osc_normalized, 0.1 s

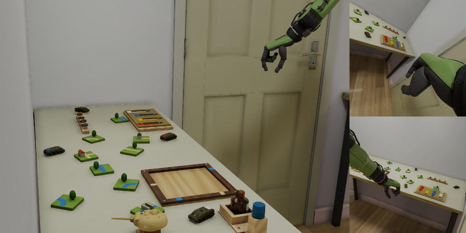R 377 -447 219, 7 -8 -99, 97 -23 9, 13, tips 16 26 123, 16 66 124, 6 43 72, -10 40 64. Base. Camera 671 1167 463, 4 -96 -27, -100 -5 3

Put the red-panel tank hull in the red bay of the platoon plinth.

[0.004, 0.043, -0.001, 0.035, -0.063, -0.091, 0.58, -0.004, -0.009, 0.001, -0.005, 0.020, 0.001, 0.000, 0.000, 0.000, 0.000, 0.000, 0.007, 0.000, 0.000, 0.000]
